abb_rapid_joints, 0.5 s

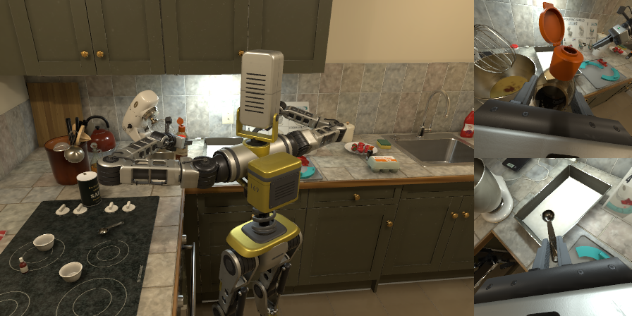R joints 36 85 -21 122 -95 64 14, 454 -324 217, 62 25 -74, 37 -93 0, 15. L joints 108 69 -103 129 -91 21 3, 445 95 268, 52 -77 -36, -84 -53 -9, 59. Torso joints 475. Base. Camera -845 733 842, 73 -53 -42, -59 -81 1
T_ROB_R: MoveAbsJ [36.2,84.9,-21.3,121.6,-94.9,63.8,13.8], vmax, fine, tool0;
T_ROB_R: g_MoveTo 14.6;
T_ROB_L: MoveAbsJ [107.5,68.8,-102.6,128.6,-90.8,20.6,3.5], vmax, fine, tool0;
T_ROB_L: g_MoveTo 59.2;
Set_torso [475.2];
Set_base [0.0,0.0,0.0];

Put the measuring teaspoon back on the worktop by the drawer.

T_ROB_R: MoveAbsJ [32.7,113.1,-39.0,128.2,-100.5,37.7,35.5], vmax, fine, tool0;
T_ROB_R: g_MoveTo 0.0;
T_ROB_L: MoveAbsJ [92.6,71.8,-99.5,126.5,-66.1,15.6,-29.1], vmax, fine, tool0;
T_ROB_L: g_MoveTo 49.0;
